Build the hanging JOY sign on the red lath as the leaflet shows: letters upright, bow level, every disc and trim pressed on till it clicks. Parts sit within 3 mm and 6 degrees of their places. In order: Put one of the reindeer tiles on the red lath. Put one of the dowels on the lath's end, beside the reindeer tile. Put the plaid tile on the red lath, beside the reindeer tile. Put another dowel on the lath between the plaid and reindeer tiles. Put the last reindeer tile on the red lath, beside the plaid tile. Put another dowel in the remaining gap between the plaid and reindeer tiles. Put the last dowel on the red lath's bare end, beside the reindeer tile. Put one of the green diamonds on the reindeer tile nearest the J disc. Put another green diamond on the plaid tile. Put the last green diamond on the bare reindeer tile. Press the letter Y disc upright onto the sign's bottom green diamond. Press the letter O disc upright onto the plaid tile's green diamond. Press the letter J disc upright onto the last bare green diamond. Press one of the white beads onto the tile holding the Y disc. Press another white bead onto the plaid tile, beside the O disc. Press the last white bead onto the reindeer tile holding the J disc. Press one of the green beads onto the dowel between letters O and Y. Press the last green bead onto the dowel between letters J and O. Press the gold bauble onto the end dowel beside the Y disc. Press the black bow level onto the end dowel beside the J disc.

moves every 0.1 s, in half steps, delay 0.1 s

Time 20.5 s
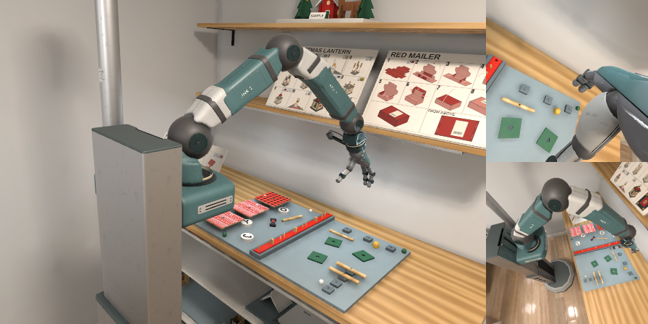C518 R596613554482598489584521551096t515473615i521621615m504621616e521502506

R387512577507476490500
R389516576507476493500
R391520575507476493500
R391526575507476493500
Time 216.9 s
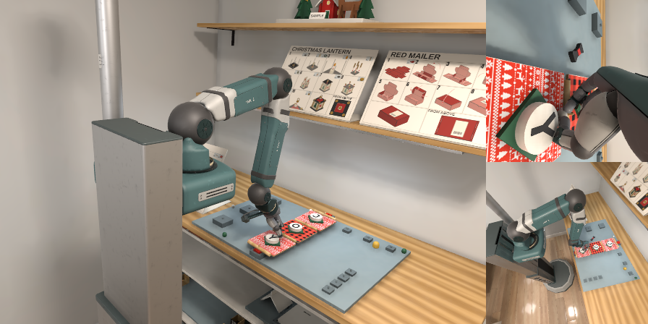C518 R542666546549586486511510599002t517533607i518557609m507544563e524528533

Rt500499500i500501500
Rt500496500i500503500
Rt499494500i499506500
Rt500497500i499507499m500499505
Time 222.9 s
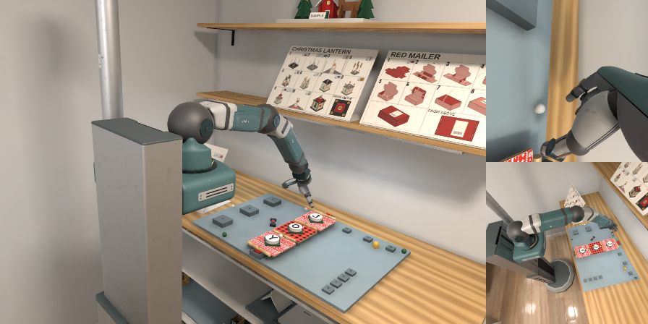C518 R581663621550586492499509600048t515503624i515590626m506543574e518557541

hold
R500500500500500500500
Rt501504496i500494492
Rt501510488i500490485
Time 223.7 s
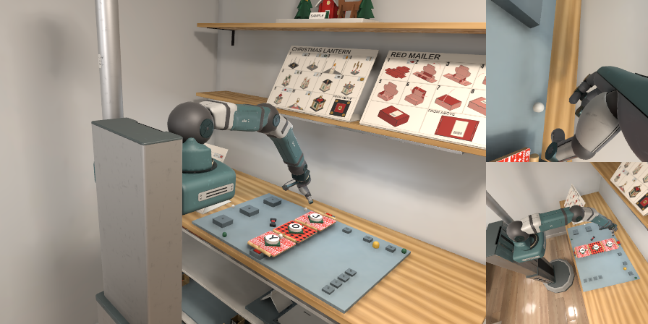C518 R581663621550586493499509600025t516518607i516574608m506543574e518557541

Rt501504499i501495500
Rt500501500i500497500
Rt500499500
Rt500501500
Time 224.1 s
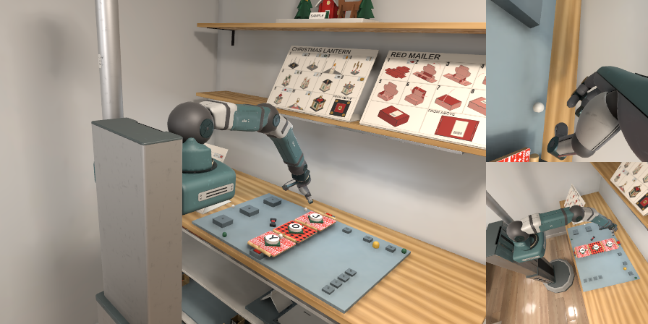C518 R581663621550586493499509600017t517523607i517568608m506543574e518557541

Rt500502500
Rt501503499i501496498m500500499
Rt500503500i500499500m500501500
Rt501504499i501496499m500500499
R496514499t500501501i499501501m500500501
R490536500500498500500
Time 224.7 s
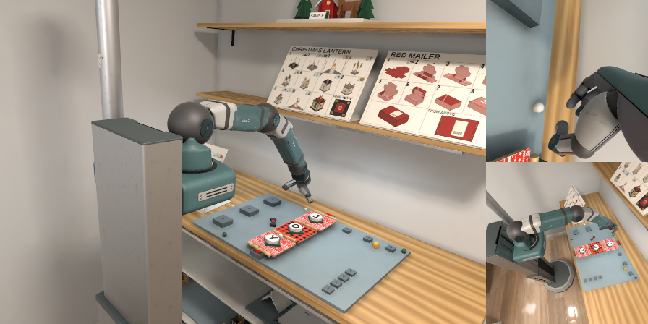C518 R581663621550586493499509600011t517528606i518565607m506544573e518557541

R490548500t500499500
R493540500i500501500
R498530499
R500526500
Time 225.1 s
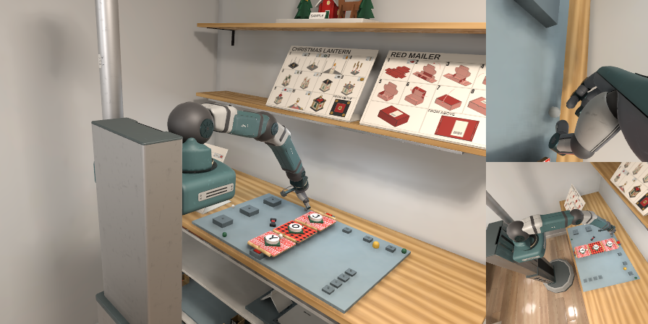C518 R579671621550586493498509600013t517527606i517567608m506543574e517566541

R500520500
hold
hold
hold
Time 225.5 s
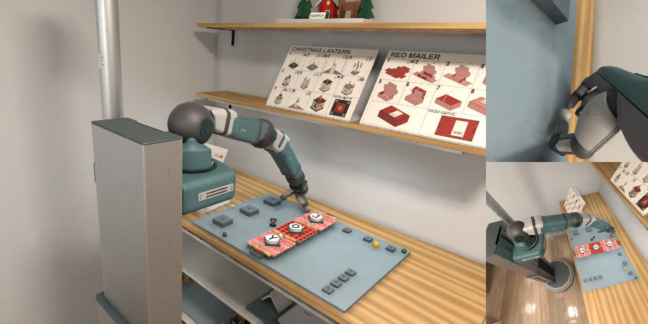C518 R579674621551586493498509600013t517527606i517566607m506543574e516569540

Rt500505500i500495500
Rt500510500
hold
Rt501501500i501495500
Rt501498500i501495500
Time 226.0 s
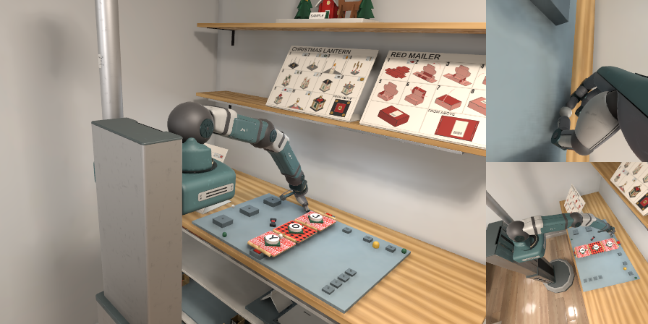C518 R579674621551586493498509600003t517535606i518563608m506543574e516569540

Rt500495499i500499499
Rt500499499i500498498m500500498
Rt500503499i501495498m500500497
R501502498t500504499m500500497
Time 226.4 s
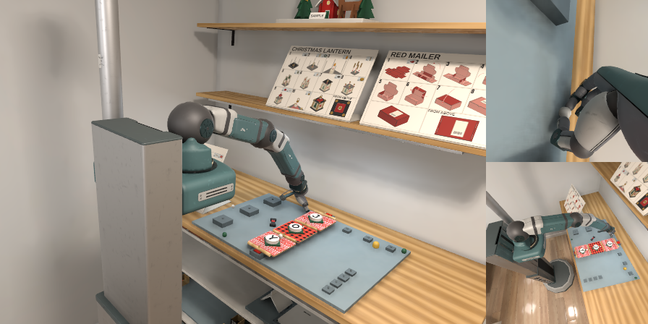C518 R579674621550586493498509600005t518532606i518561607m506543573e516569540

Rm500500497
Rt500503499m500500497
Rm500500497
Ri500496499m500500497
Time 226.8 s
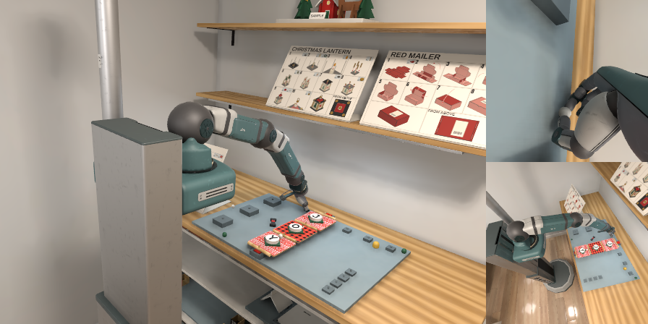C518 R579674621550586493498509600003t518534606i519559607m506543569e516569540

Rt500503499m500500497
Rm500500497
hold
Rm500501497
hold
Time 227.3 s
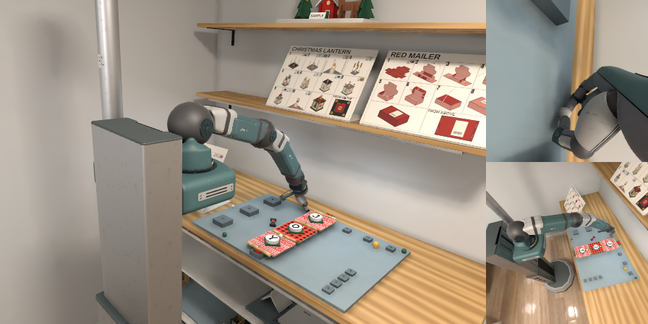C518 R579674621550586493498509600003t517534606i518559607m506544565e516569540

R501494498
R501486498
R503476500t501503499
R501466496t501501499i501498499m500500501
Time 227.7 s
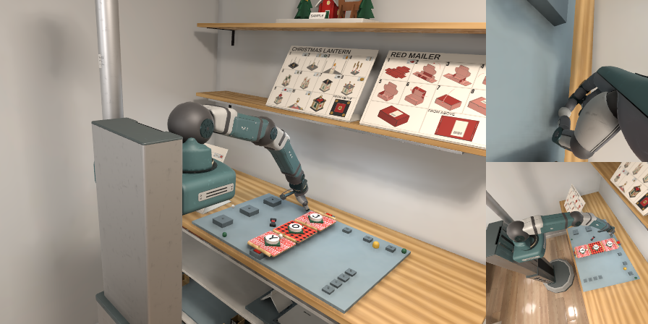C518 R579672621550586493498509600003t518534606i518559608m506544563e517566541

R493452468500502500500i500498499m500500503
R487442435500504500500
R479450405500506500500m500500503
R475468390499508502500
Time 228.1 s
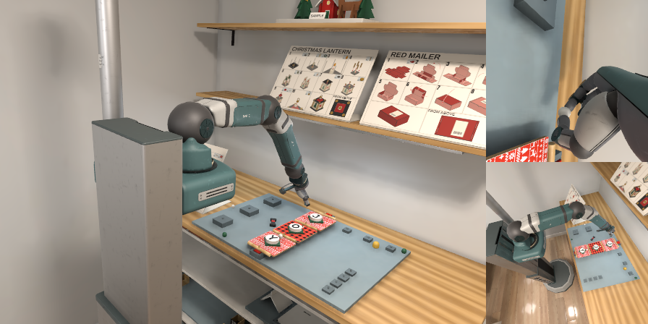C518 R576662610551586492501509600003t518534606i518559608m506544566e519544540

R475482382499510502500t500502499
R478490382499510502500i501496498m500500499
R478498382497510500500t500503499
R478504385497510500500m500500498
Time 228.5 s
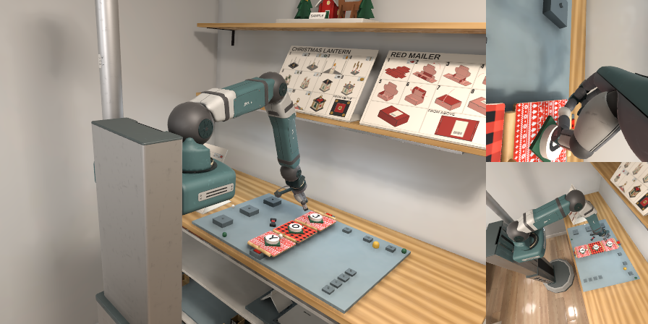C518 R571659586550586489507509599003t518534606i518559607m506544566e522529535

R481518401499510502500m500500498
R487528428500508500500t500504499i501495498m500501498
R495524458m500501498
Rt499503499i500497499m500500499
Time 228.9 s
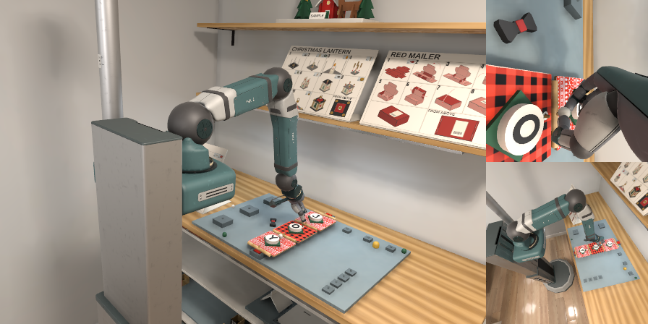C518 R567663571549586486512509599003t518533606i519558608m506545564e525528532

Rt500502499i500498499m500499501
R501500498499500502500m500499503
Rm500499503
Rm500500503
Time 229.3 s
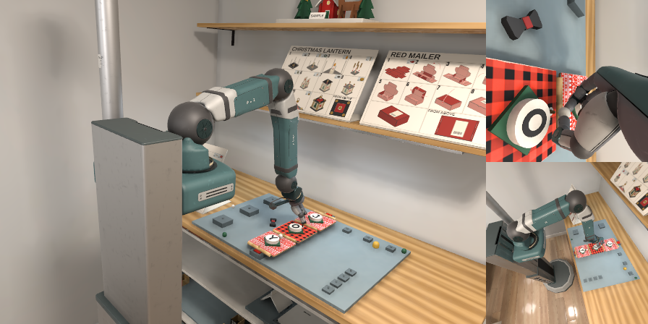C518 R567663570549586486512509599003t518533606i518559608m506544566e525528532

hold
R502500501
R504504501
hold
hold
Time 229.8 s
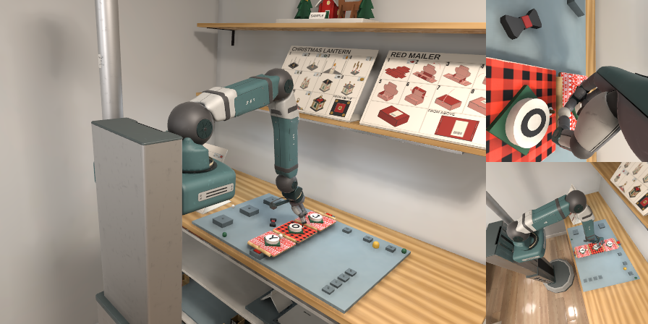C518 R568664570549586485513510599003t518533606i518559608m506544567e525529532

R500504500
R498510499
R500514500
R500512500
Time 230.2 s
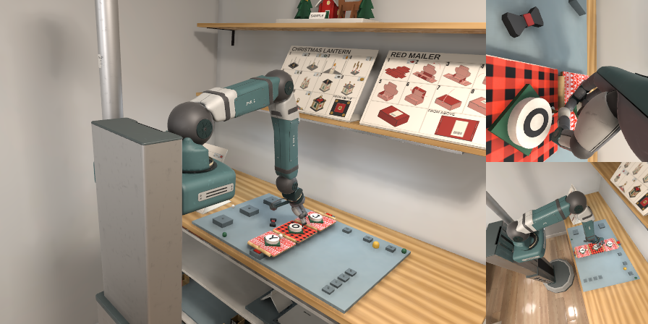C518 R568665570549586485513510599003t518533606i518559608m506544567e526531532

R500508500
hold
hold
R500500500500500500500t500501499i500498499
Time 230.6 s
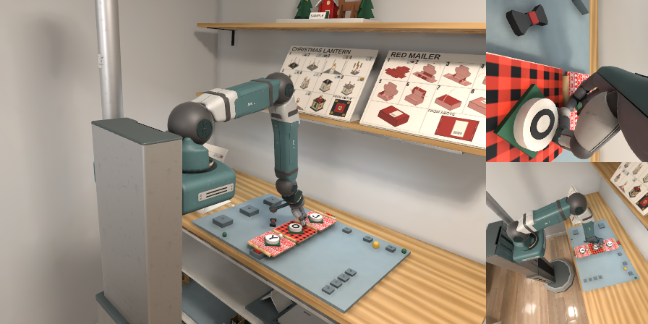C518 R568666570549586486513509599003t518533606i518559608m506544567e526532532

Rt500501500i500499500
Rt500499500i500501500
Rt500496500i500503500
Ri500503500
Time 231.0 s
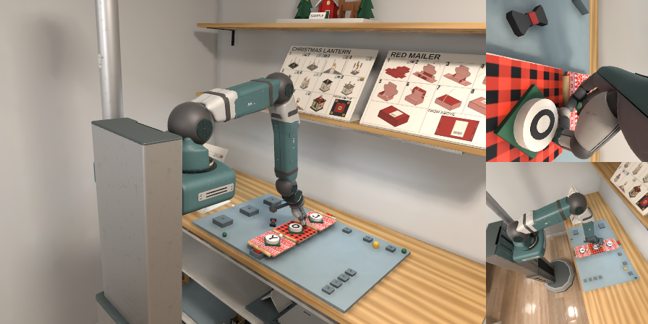C518 R568666570549586486513509599004t518533606i518560608m506544567e526532532

hold
Ri500502500
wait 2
R498500499i499502500
R496500499i499502501
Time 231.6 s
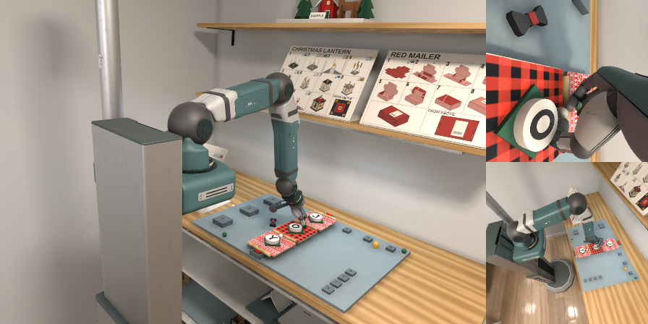C518 R568666570549586486513509599008t518529606i518562607m506544568e526531532

R494498501
R494498501500498500500
hold
Ri500499500
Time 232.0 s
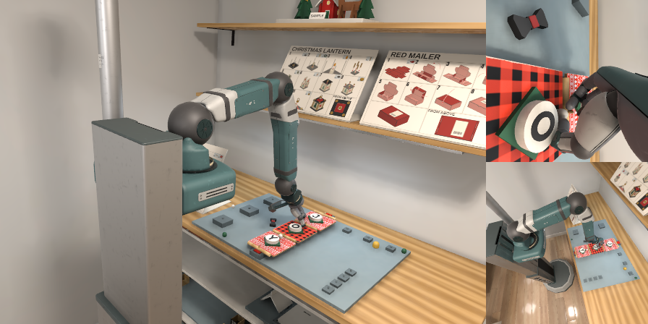C518 R567666571549586486512510599009t517530606i518564608m506544568e525531533

Rt502500500
hold
Rt502505500i501495500m500499507
R500500500t501505500
Ri501495500m500500505
Ri500495500
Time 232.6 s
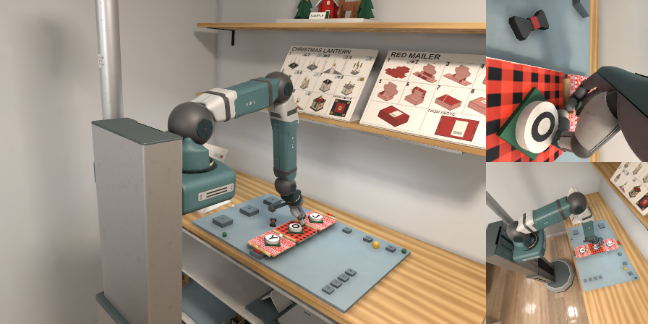C518 R567666571549586486512510599003t517533606i519559608m506543574e525531533

Rt501500500i500499500
R501500498t501503498i501495497m500500499
Rt501508495i502491494m500500497
hold
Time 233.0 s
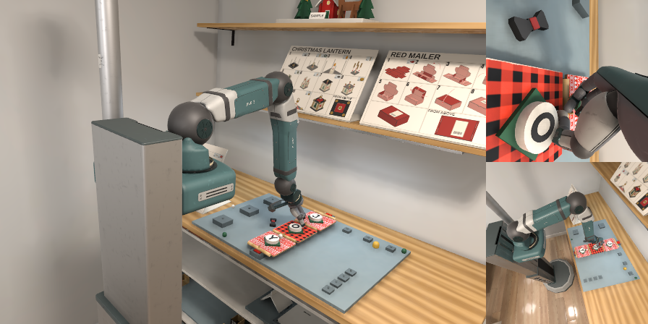C518 R567666571549586486512510599002t518533606i519558608m506543573e525531533

Rt501504498i501495497m500500497
R500504500m500500497
R500510500m500500497
R500514500i501494496m500500497
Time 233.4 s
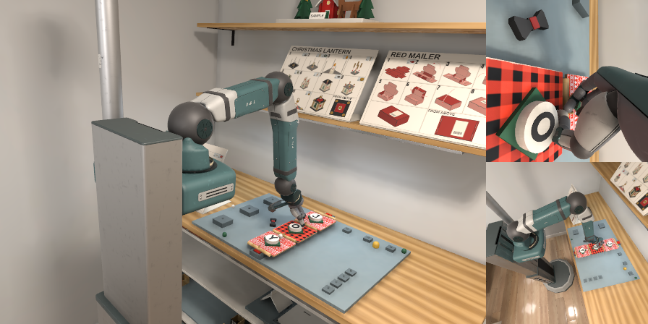C518 R567666571549586486512509599002t518534606i519558608m506544569e525531533

R500518500t500505497i501492495m500500497
R500522500t501507497i501491495m500500497
R501524498t502508496i502490495m500500497
R501524498t502510495i502489494
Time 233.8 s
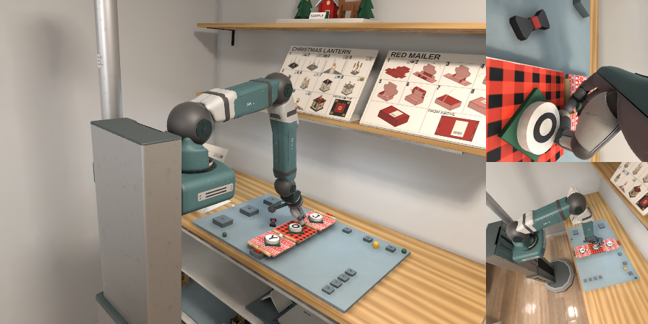C518 R567667571549586486512509599002t516534606i518558608m506544566e525532533

Rt503511494i503488493m500501498
hold
hold
Ri497490494m500501499
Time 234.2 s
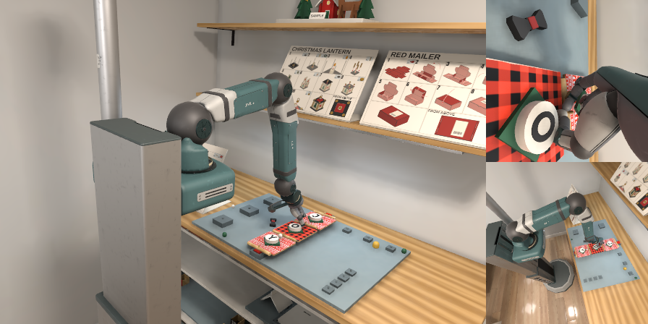C518 R566667571549586487512508599002t515533606i525555606m506545563e525532533

Ri495493497
R503520495
R508512496i497491496
R512500496
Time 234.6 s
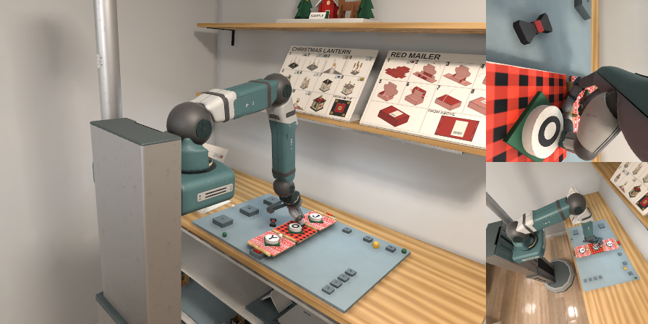C518 R565668571549586487511509599002t510533608i521555606m506545563e525533534

R513492495
R515484493
hold
R511490495
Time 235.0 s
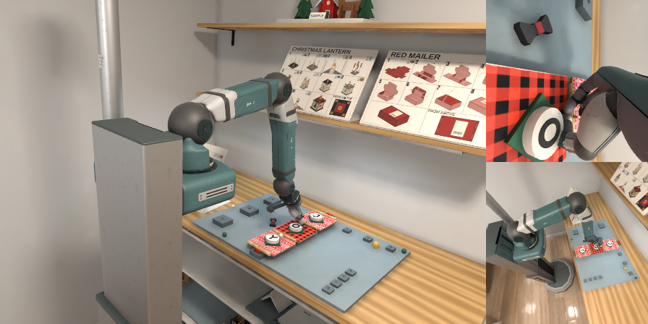C518 R565666571549586486511510599002t511533608i519555607m506545562e524531533

hold
Rt507512492i502490494
hold
Rt505509494i501493496
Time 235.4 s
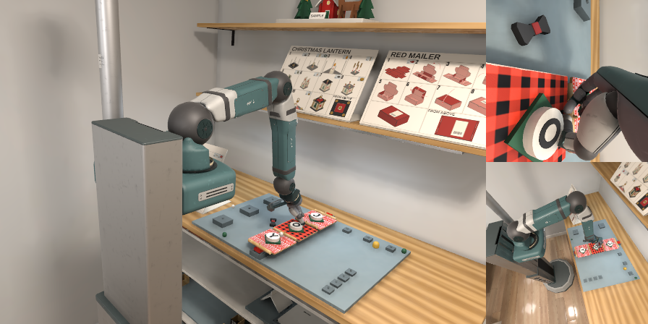C518 R565666571549586486511510599003t511533608i519555607m506545562e524531533

R511500495t502503498i501497499
R506506495t498492503i499509503m500500502
Rt500490503i498512503m500499505
Rt502494501i498510502m500499506
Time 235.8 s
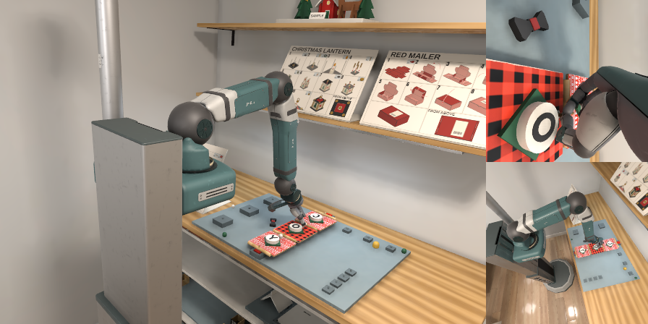C518 R567666571549586486512510599002t514534607i519556607m506545564e525531533

Rt503498499m500500506
Rm500500506
R500502500t502500499m500499505
Rt503500500m500500502
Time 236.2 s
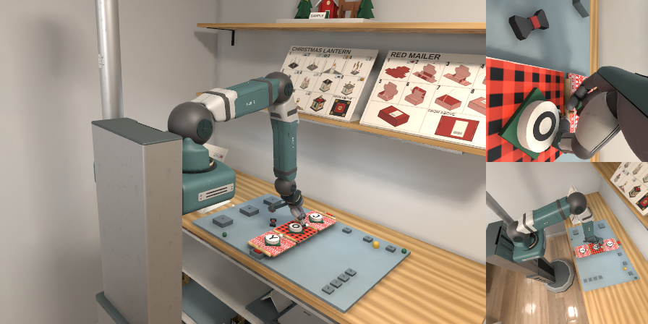C518 R567666570549586486512510599009t516530606i518563608m506544571e525531533

R500500500m500500502
R500494500t503501500
R498486499
R500472497
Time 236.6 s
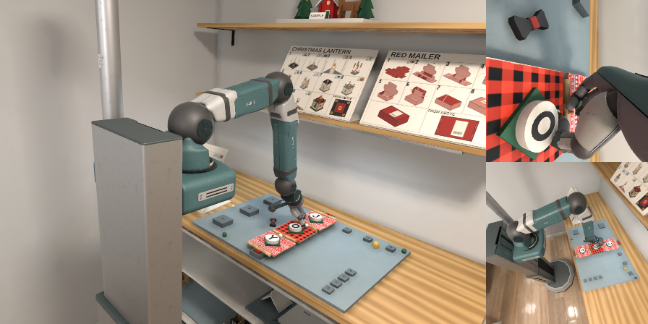C518 R567666571549586486512510599008t518530606i518563608m507544574e525530533

R502464497502506504500
R508466496506522516500t499500500
R513472492510540531500
R515480489515550535500
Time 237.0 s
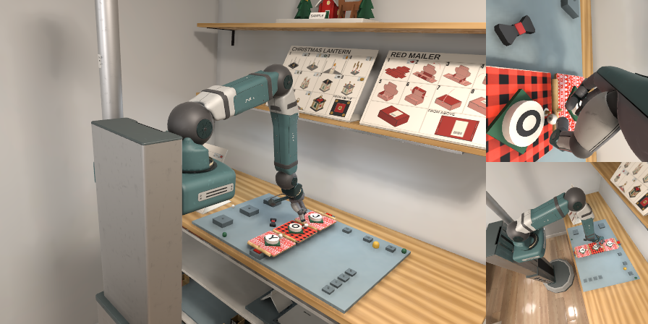C518 R567659570541590484521508598008t518531606i518563608m507544574e525523530

R515488486519554533500
R515492486521554529500
R515494486523554526500
R513498485527554521500
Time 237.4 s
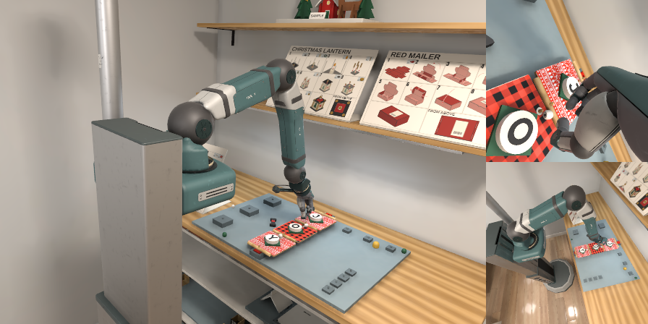C518 R569657567513598487555504584008t518531606i518563608m507544574e527521527

R511502484528552519500
R506502487518534513500
R503502495
hold
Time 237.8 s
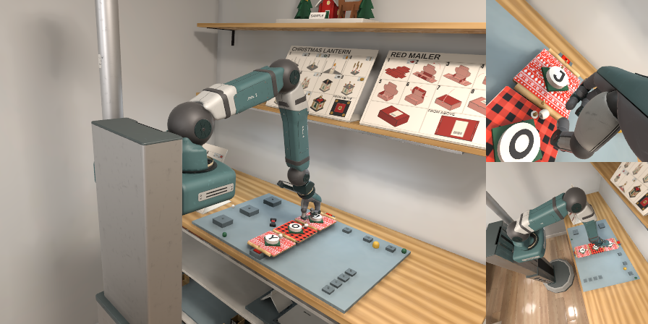C518 R570657565499600500577500564008t518531606i518563608m507544574e529521525

hold
hold
hold
R500500497
hold
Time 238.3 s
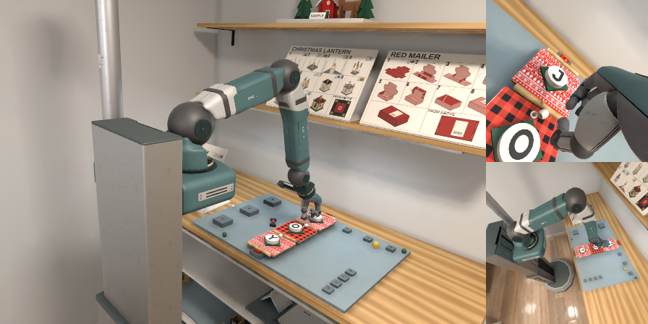C518 R570657565500600500576500564008t518531606i518563608m507544574e529521525

hold
hold
R500486500
R500476500
R500480500
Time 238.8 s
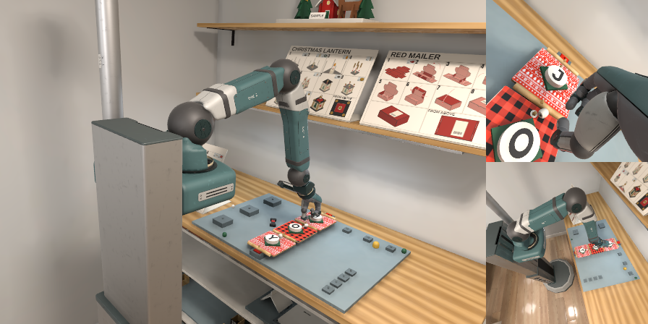C518 R570656565500600500576500565008t518531606i518563608m507544574e528519524

hold
hold
hold
hold
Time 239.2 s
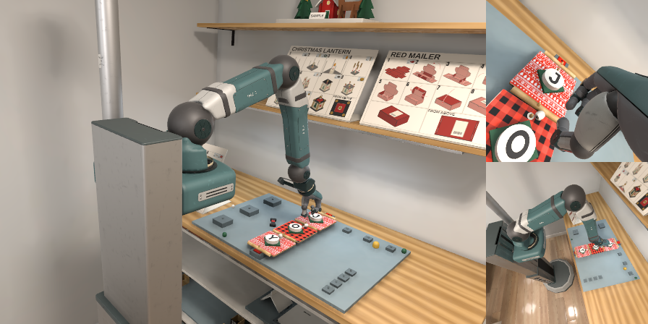C518 R570654565500600500576500565008t518531606i518563608m507544574e528518524

hold
Rt500497504i499504506
Rt500486514i497517515
Rt500473518i497532516
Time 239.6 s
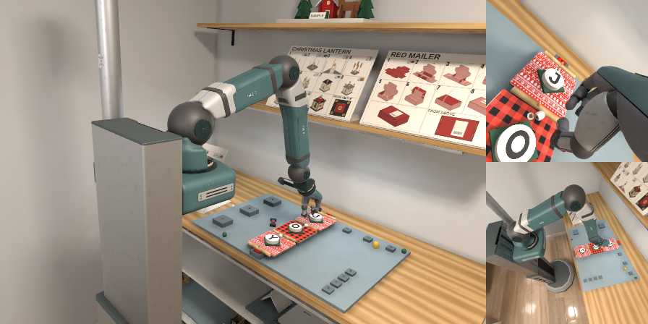C518 R570654565500600500576500565011t518529609i517566612m507544574e528518524

Rt500464512i499535508
Rt499471503
Rt497484498i501510498
hold
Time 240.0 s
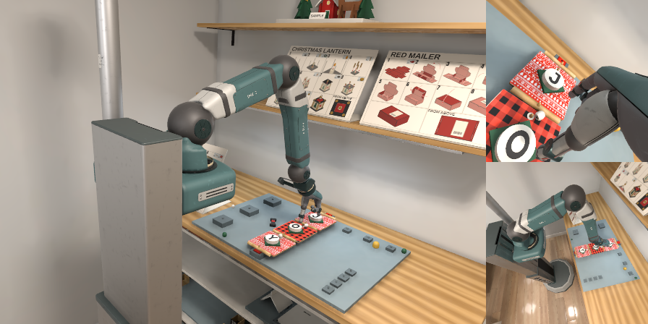C518 R570654565500600500576500565068t517491624i515604624m507544574e528518524

hold
hold
hold
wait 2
R496502509500484483500t500517502i500482502
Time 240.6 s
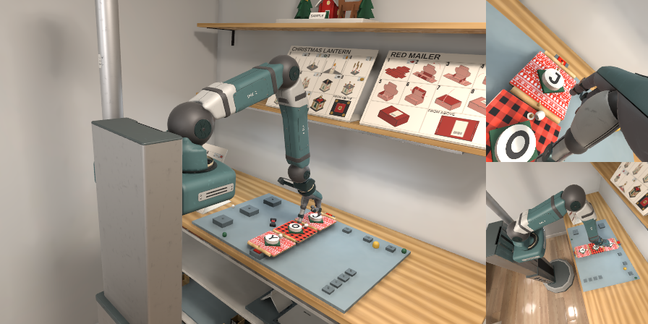C518 R570654565500600500576500565072t515488623i515606624m507544574e528518524

R495504518500470468500
R494506515500476476500t500514501i500485501
Rt500510500i500489500
Rt500510500i500489500
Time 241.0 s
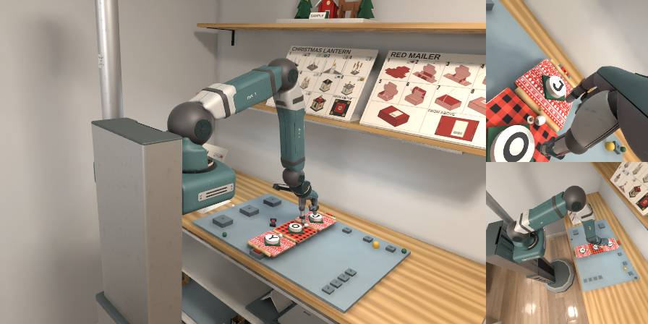C518 R570655568515599501566490575044t515506625i515586626m507544574e527521526

Rt500511500i500489500
Rt500509500i500488500
Rt500509500i500487500
Rt500509500i500494500
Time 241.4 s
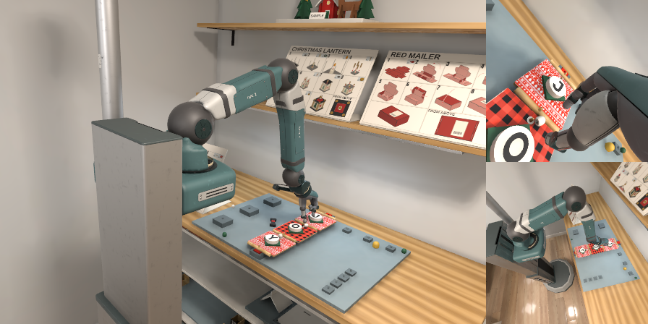C518 R570655568514599501566490575024t515518625i515570626m507544574e527521526

Rt500510499i500495499
Rt501506498i501491498m500500499
Rt500504500i500498500m500499500
Rt501507499i501494499m500500499
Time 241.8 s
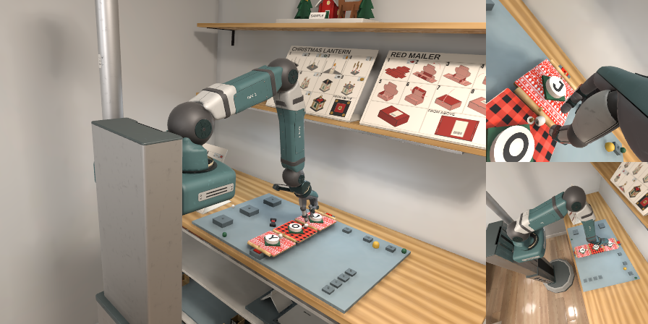C518 R570655568514599501566490575011t515527624i516562625m507544574e527521526

Rt501516496i502486496m500500497
Rt499500500i499503500m500500501
hold
hold
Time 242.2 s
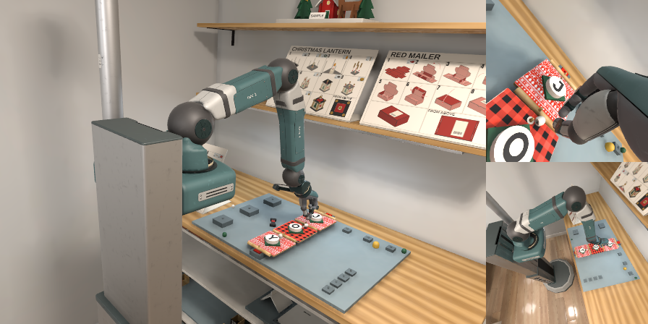C518 R570655568514599501566490575005t515532623i516562624m507543574e527521526

Rt500496501
hold
R496510502
R493524507500498500500
R489532509
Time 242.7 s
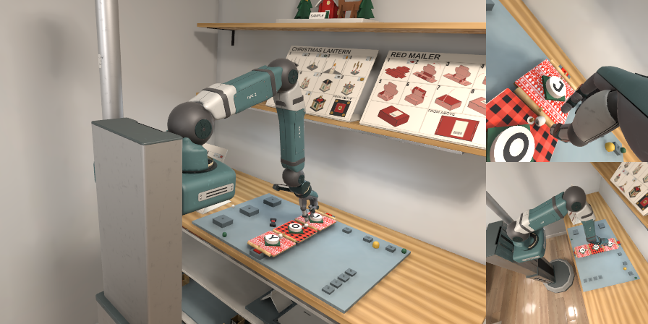C518 R569656568514599501566490575011t515528624i515565625m507544575e527523527

R491528509500498500500
R495522504
R499514502
R498514499
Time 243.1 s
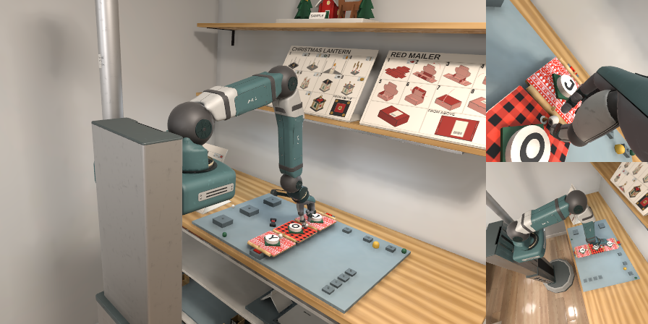C518 R568661569514599501565490576011t515528624i515565625m507544575e528527529

R500512500
R500510500
hold
hold
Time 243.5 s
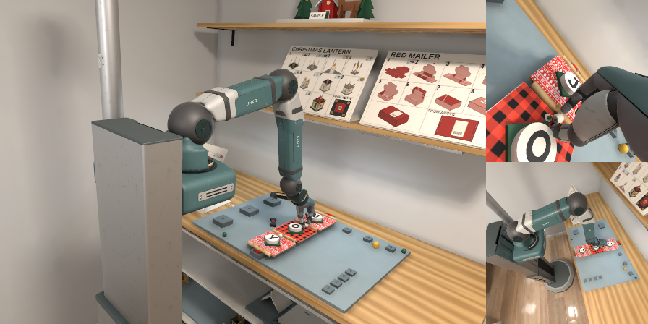C518 R568664569514599501565490576011t515528624i515565625m507544575e528529529

hold
Rt500501500i500502501
Rt500505500
Ri500501500
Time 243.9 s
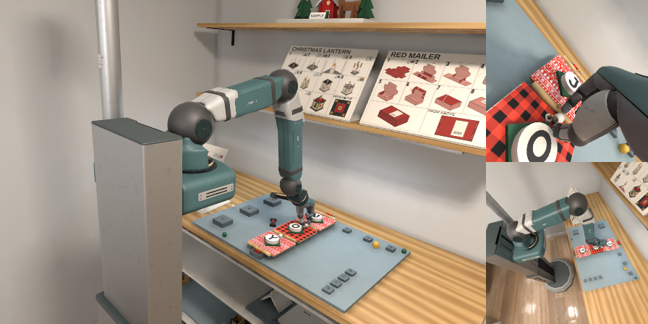C518 R568664569514599501565490576011t515529624i515566625m507544575e528529529

Rt500505500
Rt500501499i500496499m500500499
Rt501504499i501492499m500500497
Rt501504499i501492499
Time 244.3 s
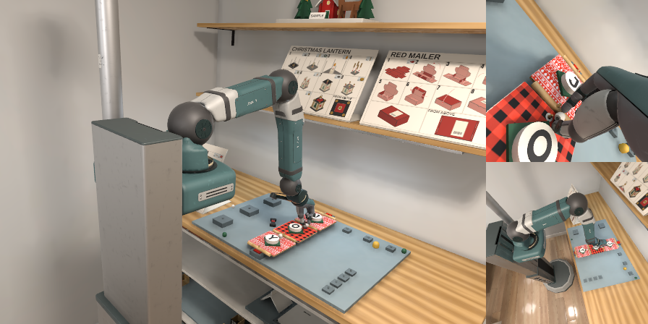C518 R568664569514599501565490576005t515534624i515565625m507544574e528529529

Rm500500497
Rt500502499m500500497
Rt500503499i501494498m500500497
Rm500500497
